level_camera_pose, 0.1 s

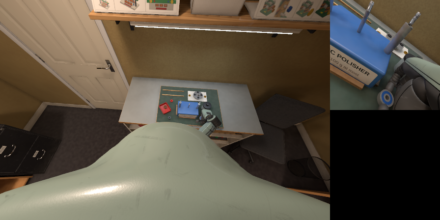R 327 906 399, 0 100 0, 19 0 98, 14, tips 22 33 128, 23 79 130, 8 52 81, -13 49 72. Camera 915, 0 88 47, 100 0 0
R582726350500600500519500598014t500500500i500500500m500500500r500500500

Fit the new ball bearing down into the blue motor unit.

R582725350500600500519500598000t500508497i501490497m500500497r500501498
